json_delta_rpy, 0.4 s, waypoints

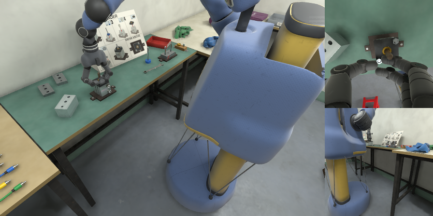R 588 273 892, 0 0 -100, -33 -94 0, 0, tips 0 -14 159, 15 14 161, -15 2 155. Base. Camera -19 752 1420, 33 -64 -69, -87 -49 4

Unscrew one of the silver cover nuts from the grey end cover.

{"arm": {"position": {"x": 3.4, "y": 3.4, "z": 0.4}, "rotation": {"roll": 0.1, "pitch": 0.1, "yaw": -44.4}, "grip": 0.08, "thumb": {"thumb_x": 0.0, "thumb_y": -4.5, "thumb_z": 0.0}, "index": {"index_x": 0.0, "index_y": 3.4, "index_z": -0.3}, "middle": {"middle_x": 0.0, "middle_y": 12.7, "middle_z": 2.9}}}
